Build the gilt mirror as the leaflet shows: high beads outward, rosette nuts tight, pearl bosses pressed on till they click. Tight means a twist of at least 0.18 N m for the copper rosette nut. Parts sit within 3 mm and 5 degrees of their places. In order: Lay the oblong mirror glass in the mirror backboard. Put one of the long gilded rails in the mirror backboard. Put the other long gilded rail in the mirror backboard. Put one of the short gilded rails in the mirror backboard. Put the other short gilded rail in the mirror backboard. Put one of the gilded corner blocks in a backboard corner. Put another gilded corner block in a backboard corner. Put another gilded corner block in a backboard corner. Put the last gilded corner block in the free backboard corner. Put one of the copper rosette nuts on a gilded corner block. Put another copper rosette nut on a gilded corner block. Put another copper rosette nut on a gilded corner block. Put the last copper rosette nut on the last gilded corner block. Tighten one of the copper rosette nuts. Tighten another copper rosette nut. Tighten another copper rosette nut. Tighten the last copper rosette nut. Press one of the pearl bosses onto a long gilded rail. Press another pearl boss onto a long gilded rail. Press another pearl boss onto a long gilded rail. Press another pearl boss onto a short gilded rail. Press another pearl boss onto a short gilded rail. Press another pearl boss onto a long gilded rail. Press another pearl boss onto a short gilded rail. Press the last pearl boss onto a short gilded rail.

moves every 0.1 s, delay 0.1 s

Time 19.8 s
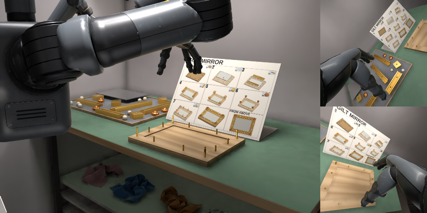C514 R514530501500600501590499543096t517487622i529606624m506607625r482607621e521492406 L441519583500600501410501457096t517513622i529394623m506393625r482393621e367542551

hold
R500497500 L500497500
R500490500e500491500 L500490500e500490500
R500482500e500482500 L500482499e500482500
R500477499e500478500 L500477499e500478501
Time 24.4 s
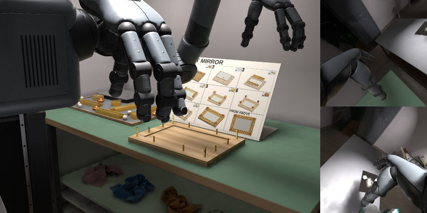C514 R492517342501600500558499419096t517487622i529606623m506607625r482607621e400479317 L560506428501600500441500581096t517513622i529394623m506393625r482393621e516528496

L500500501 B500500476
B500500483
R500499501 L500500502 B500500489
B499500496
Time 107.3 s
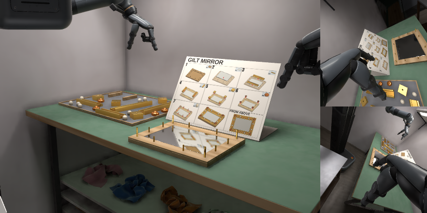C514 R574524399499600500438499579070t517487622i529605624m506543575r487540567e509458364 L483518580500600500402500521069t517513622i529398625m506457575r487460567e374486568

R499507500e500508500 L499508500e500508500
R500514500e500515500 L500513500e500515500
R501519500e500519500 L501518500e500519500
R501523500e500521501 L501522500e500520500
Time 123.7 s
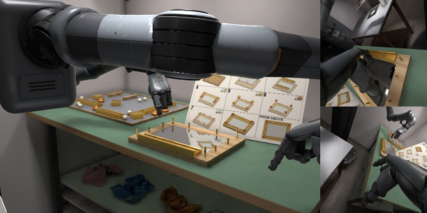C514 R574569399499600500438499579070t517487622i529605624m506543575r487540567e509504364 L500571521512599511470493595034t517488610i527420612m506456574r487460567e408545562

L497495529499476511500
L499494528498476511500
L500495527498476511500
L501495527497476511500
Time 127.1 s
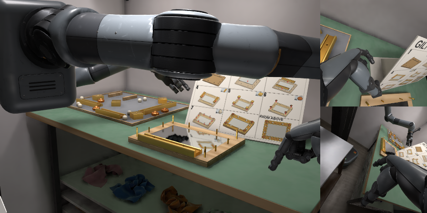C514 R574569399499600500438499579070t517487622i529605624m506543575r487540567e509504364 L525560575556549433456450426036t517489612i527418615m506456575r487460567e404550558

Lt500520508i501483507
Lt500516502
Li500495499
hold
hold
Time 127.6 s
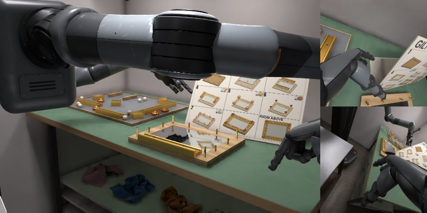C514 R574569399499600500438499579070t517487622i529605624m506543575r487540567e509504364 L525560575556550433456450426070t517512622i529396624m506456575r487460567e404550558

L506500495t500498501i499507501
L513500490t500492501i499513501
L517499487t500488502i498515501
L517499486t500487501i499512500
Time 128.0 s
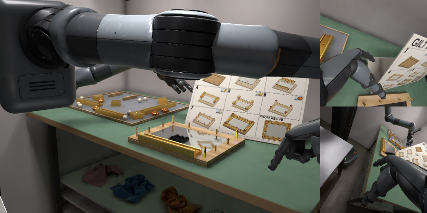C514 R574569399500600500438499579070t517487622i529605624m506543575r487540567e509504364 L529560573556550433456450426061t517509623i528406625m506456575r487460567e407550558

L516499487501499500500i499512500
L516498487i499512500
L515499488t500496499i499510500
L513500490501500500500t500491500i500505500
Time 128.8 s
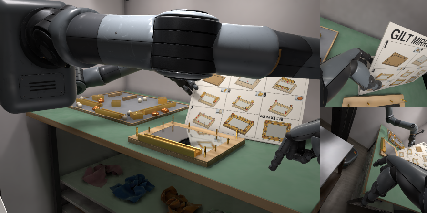C514 R574569399499600500438499579070t517487622i529605624m506543575r487540567e509504364 L539560565556551435456451425029t517486624i526426625m506456575r487460567e416550555

L500500500t501488498i499515497m500500497r500500497
Lt501493499
Lt500493498i499510498m500500497r500500497
Lt500495499i500507499m500500497r500500497
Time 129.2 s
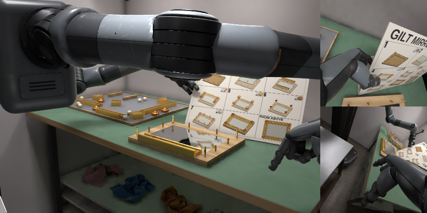C514 R574569399499600500438499579070t517487622i529605624m506543575r487540567e509504364 L539560565556551435456451425012t518476623i525440622m506456572r487460564e416550555

Lt499500501i500495503m500501503r500500503
Lt499500502i500496503
Lt499498501i500499502m500500504
Lt500494500i500504500
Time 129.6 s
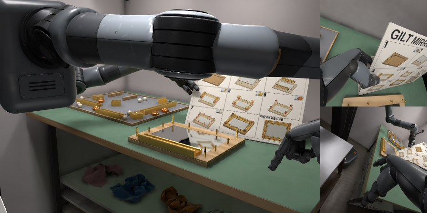C514 R574569399499600500438499579070t517487622i529605624m506543575r487540567e509504364 L539560565556551435456451425011t517475624i525438625m506457574r487460566e416550555

Lt500493500i499505500
Lt500494500i499505500
Lt500495500i500505500
Lt500495500i499506500
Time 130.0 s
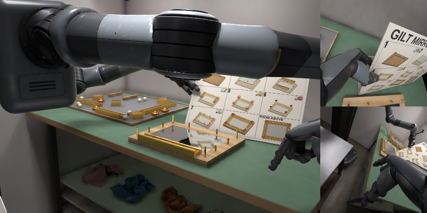C514 R574569399499600500438499579070t517487622i529605624m506543575r487540567e509504364 L539560565556551435456451425000t517467624i524444625m506456575r487460567e416550555

Lt500495500
Lt500495500i500500499
Lt500498499i499505498
Lt501494498i499508497m500500499r500500499
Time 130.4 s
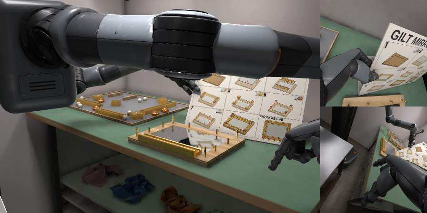C514 R574569399499600500438499579070t517487622i529605624m506543575r487540567e509504364 L539560565556551435456451425000t517463624i524447626m506456575r487460567e416550555

Lt501490496i499511496m500500497r500500497
Lt502487495
Lm500500497r500500497
Lt502488496m500500497r500500497
Lm500500497r500500497
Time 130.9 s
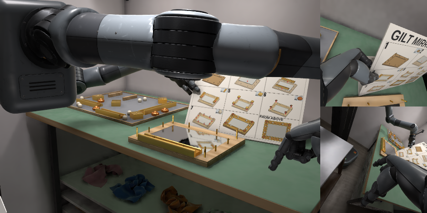C514 R574569399499600500438499579070t517487622i529605624m506543575r487540567e509504364 L539560565556551435456451425000t516465623i524450625m506456571r487459563e416550555

hold
Lm500500497r500500497
hold
hold
Lm500500497r500499498
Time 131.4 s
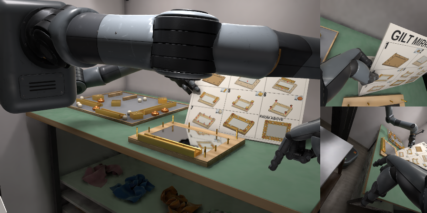C514 R574569399499600500438499579070t517487622i529605624m506543575r487540567e509504364 L539560565556551435456451425000t516465623i524450625m506456567r487459559e416550555

hold
L499499500
Lm500499498r500499499
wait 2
L499499504
L499499509500501499500
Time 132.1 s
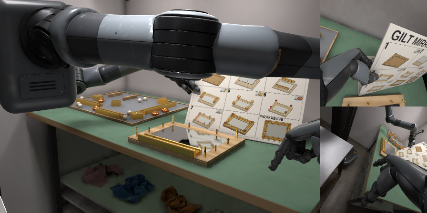C514 R574569399499600500438499579070t517487622i529605624m506543575r487540567e509504364 L539560565556551435456451425000t516465623i524450625m506455563r486458556e416550555

L498499514500502499500
L496499516500503500500
L494499517500503500500
L493499517
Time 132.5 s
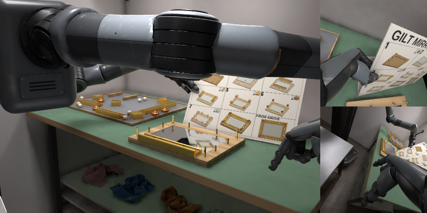C514 R574569399499600500438499579070t517487622i529605624m506543575r487540567e509504364 L538560570555550433454451426000t516465623i524450625m506455563r486458556e416548556

L493500516500502500500
L493499516500503500500
L493499517500503499500
L493500516500503499500
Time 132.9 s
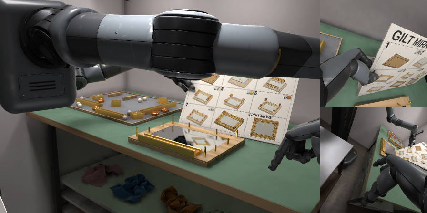C514 R574569399499600500438499579070t517487622i529605624m506543575r487540567e509504364 L535559577552550431452451428000t516465623i524450625m506455563r486458556e415546558

L492500516500503500500
L492499516500503500500
L492499516500503500500
L492499516501503500500
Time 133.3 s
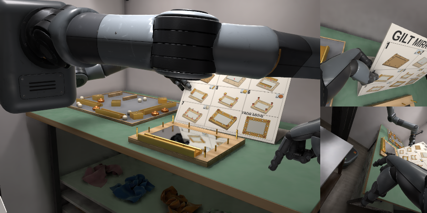C514 R574569399499600500438499579070t517487622i529605624m506543575r487540567e509504364 L532560585549550429448451430000t516465623i524450625m506455563r486458556e415543560

L492500516
L493500515500502500500
L494500513500503500500
L495500510
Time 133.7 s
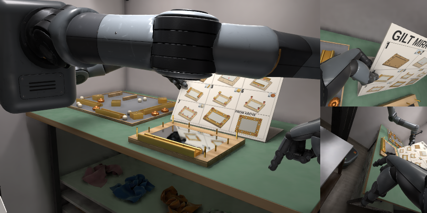C514 R574569399499600500438499579070t517487622i529605624m506543575r487540567e509504364 L529560591546550427446451432000t516465623i524450625m506455563r486458556e416541562

L497499505
hold
hold
hold
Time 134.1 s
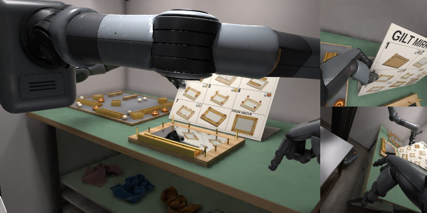C514 R574569399499600500438499579070t517487622i529605624m506543575r487540567e509504364 L528560594545551427445451432000t516465623i524450625m506455563r486458556e416539563

L500500500t501494499i500504499
Lt501500500i500499500
Lt500501500
Lt500501500i500498501
Lt500501500i500497501
Lt500502500i500496501
Lt500508499i501485501m500501504r500501504
Lt501513500i502483501m500502507r500502506
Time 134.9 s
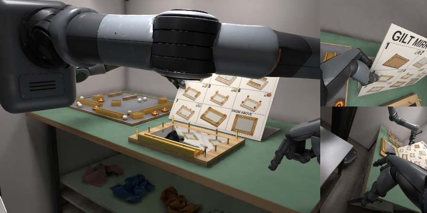C514 R574569399499600500438499579070t517487622i529605624m506543575r487540567e509504364 L528559594545551427445451432000t516468624i524449625m506455563r486458556e416539563

Lt501516500i502481500m500501508r500502507
Lt500510500i501488499m500500506r500501506
Lt500504500m500499505
Lt500499500m500500503r500500502
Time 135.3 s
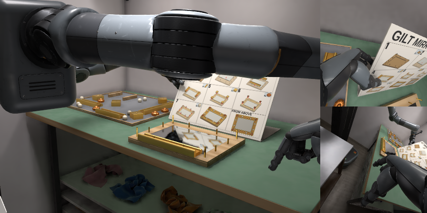C514 R574569399499600500438499579070t517487622i529605624m506543575r487540567e509504364 L528560594545551427445451432024t517483624i526428626m506457571r487460564e416539563

Lt500498500m500500502r500500501
Lr500500501
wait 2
L496499503
L490500509
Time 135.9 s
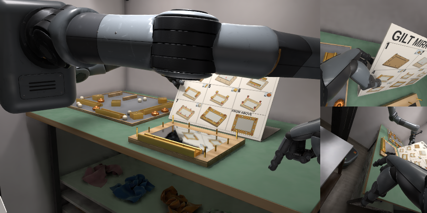C514 R574569399499600500438499579070t517487622i529605624m506543575r487540567e509504364 L528560594545551427445451432024t517482624i526426625m506456575r487460567e416539563

L484500514
L480500516
L479500517
L480500516
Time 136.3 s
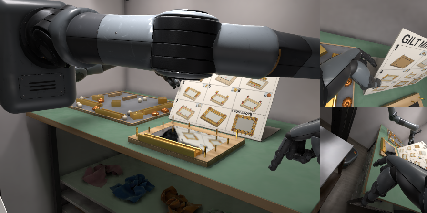C514 R574569399499600500438499579070t517487622i529605624m506543575r487540567e509504364 L520559600545551427445451432024t517482624i526426625m506456575r487460567e412539565

L485500512
L493500506
hold
hold
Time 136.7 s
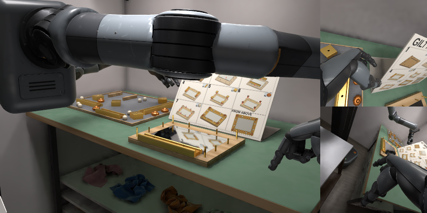C514 R574569399499600500438499579070t517487622i529605624m506543575r487540567e509504364 L515560605545551427445451432024t517482624i526426625m506456575r487460567e410539565

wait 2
Li500499500
Lt500503501i501495501
Lt499512501i501485501
Lt500523500i502476500
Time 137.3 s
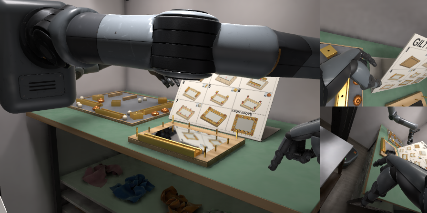C514 R574569399499600500438499579070t517487622i529605624m506543575r487540567e509504364 L515560605545551427445451432032t517486625i527419626m506456575r487460567e410538565

Lt500526498i502477498
Lt501519497i502484497
hold
Lt500503499
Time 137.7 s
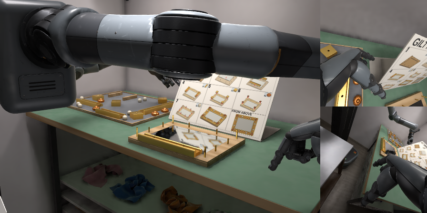C514 R574569399499600500438499579070t517487622i529605624m506543575r487540567e509504364 L515559605545551427445451432069t517511622i529396624m506456575r487460567e410538565

hold
L500500500501502500500t500497501i500503501
L499499502506509502500t500492502i499508502
L499499505511516505500t500489501i499511501
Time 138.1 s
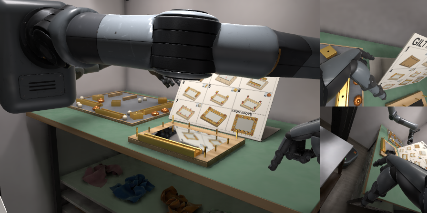C514 R574569399499600500438499579070t517487622i529605624m506543575r487540567e509504364 L515560605543552426443452433069t517511622i529396624m506456575r487460567e410538565

L499498506514519506500t500489501i499512500
L498498505515520505500t500490497i499510496
L497498505516520504500t500489491i499511489
L497498505516520503500t500490489i500505493
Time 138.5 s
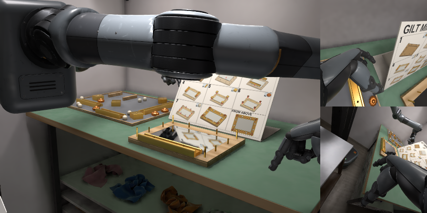C514 R574569399499600500438499579070t517487622i529605624m506543575r487540567e509504364 L513560608517570431429460443045t517496622i527413623m506456575r487460567e419529567

L498498505516520502500t500496493i500503493
L497499504516519502500t500497495i500502496
L497499504516519501500t500497501i500505499m500500499r500500499
L497498504515520499500t500499498i500501498m500500501r500499500
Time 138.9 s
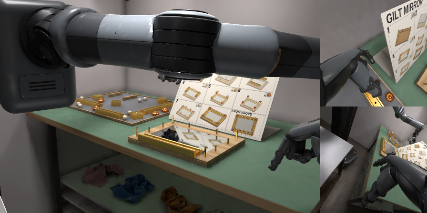C514 R574569399499600500438499579070t517487622i529605624m506543575r487540567e509504364 L511559610495585448415469458034t517488612i527419614m506456575r487460567e425522567

L496499504515520498500t500498499i500503499m500500499
L495499504516519497500t500494499i500505499m500500497r500500497
L494500504515519496500t499500500i500500499m500499500r500501500
L494501504515519495500t500502499i501497499m500500502e486504506
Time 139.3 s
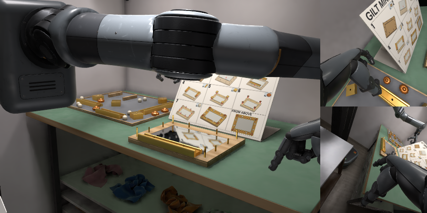C514 R574569399499600500438499579070t517487622i529605624m506543575r487540567e509504364 L509559613486595473404480479028t517484612i527424613m506456573r487459565e424522568

L495501504515519494500t500504498m500500502r500500502e482504506
L494502504514519494500e483506504
L493504504513519493500
L493505505513519491500
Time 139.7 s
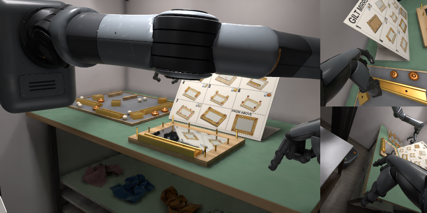C514 R574569399499600500438499579070t517487622i529605624m506543575r487540567e509504364 L507560616490599499401490506033t517487610i527420612m506456575r487460567e417524570

L492508505512519490500
L492511504512520490500
L492515505512519490500
L493522505510518489500
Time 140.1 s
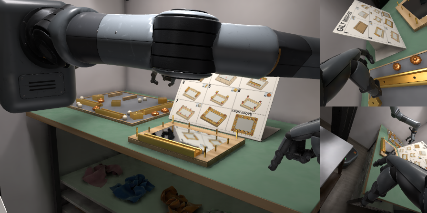C514 R574569399499600500438499579070t517487622i529605624m506543575r487540567e509504364 L504564619507598520406500535033t517488610i527420612m506456575r487460567e408529570

L494533504507515491500
L496541502505510494500
L498538501503505497500
L500528500
